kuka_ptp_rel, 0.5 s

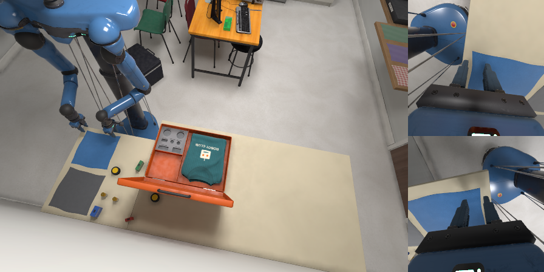R joints -23 -24 120 -1 -94 -66, 279 -135 68, 4 0 -100, -100 2 -4, 35. L joints -34 -21 118 -1 -95 -55, 275 91 67, 4 0 -100, 100 3 4, 36. Torso joints 779. Base. Camera 794 766 1377, -43 -3 -90, -18 98 5

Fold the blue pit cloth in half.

R: PTP_REL {A1 -0.12, A2 -0.12, A3 -0.76, A4 0.04, A5 0.67, A6 -0.70}
L: PTP_REL {A1 -0.21, A2 -0.32, A3 -0.74, A4 -0.02, A5 1.13, A6 -1.05}
